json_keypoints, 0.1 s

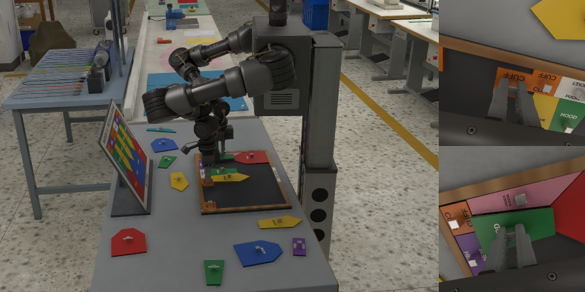R 263 -162 41, 0 0 -100, -99 -13 0, 12. L 301 76 53, 0 1 -100, 15 -99 -1, 12. Base. Camera 189 1720 955, 4 -91 -42, -100 -3 -2
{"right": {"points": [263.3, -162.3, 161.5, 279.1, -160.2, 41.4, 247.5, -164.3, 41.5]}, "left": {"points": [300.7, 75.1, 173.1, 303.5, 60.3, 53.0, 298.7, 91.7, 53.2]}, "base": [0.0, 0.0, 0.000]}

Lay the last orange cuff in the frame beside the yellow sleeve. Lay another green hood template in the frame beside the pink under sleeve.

{"right": {"points": [263.5, -161.7, 162.1, 273.5, -160.4, 42.1, 253.6, -162.9, 42.1]}, "left": {"points": [301.2, 73.5, 161.6, 302.4, 63.4, 41.6, 299.7, 83.2, 41.6]}}
